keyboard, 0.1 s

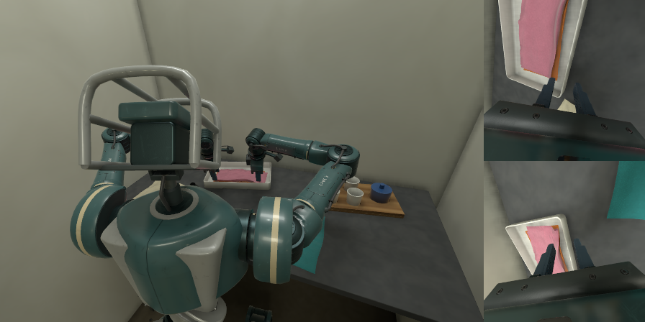R 40 539 835, 4 95 32, -13 32 -94, 36. L -149 540 862, 5 95 32, -14 32 -94, 36. Base. Camera 635, -3 49 87, 100 6 0

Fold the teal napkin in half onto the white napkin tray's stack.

R> d2 r1 s20 k3 z6 L> d1 r1 s21 k3 j1 z6
